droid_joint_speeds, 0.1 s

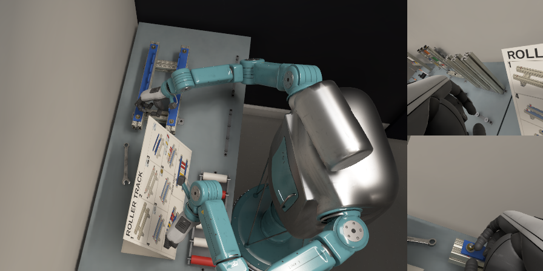R joints 22 39 -9 103 30 -69 51, 547 -350 902, 17 31 -93, 88 -47 1, 8, tips 17 31 106, 18 64 108, 6 43 74. L joints 102 27 -94 109 64 -109 122, 493 147 1049, 0 0 -100, -70 -71 0, 9, tips 18 -30 106, 18 -64 108, 6 -44 74. Torso joints 328. Base. Camera 510 421 2365, -10 -41 -91, -99 14 4

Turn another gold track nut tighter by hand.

[-0.13, 0.34, -0.19, 0.37, 0.25, -0.12, -0.59, 0.92, 0.000, 0.000, 0.000, 0.000, 0.000, 0.000, 0.000, 0.000, 0.000, 0.00, 0.00, 0.00, 0.00, 0.00, 0.00, 0.00, 0.90, 0.000, 0.000, 0.000, 0.000, 0.000, 0.000, 0.000, 0.000, 0.000, 0.000, 0.000, 0.000, 0.00]
